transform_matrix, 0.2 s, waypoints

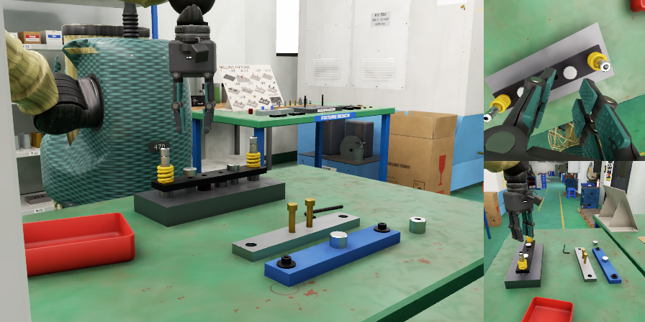R 585 -113 1018, 0 0 -100, -61 -79 0, 34. Base. Camera 1378 -572 1125, -80 57 -19, 58 81 0
matrix: 0.790 -0.613 0.000 0.585 -0.613 -0.790 0.000 -0.113 0.000 0.000 -1.000 1.018; gripper: 0.034
base: 0.000 0.000 0.000

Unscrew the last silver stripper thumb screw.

matrix: 0.132 -0.991 -0.001 0.584 -0.991 -0.132 0.001 -0.096 -0.001 0.001 -1.000 1.013
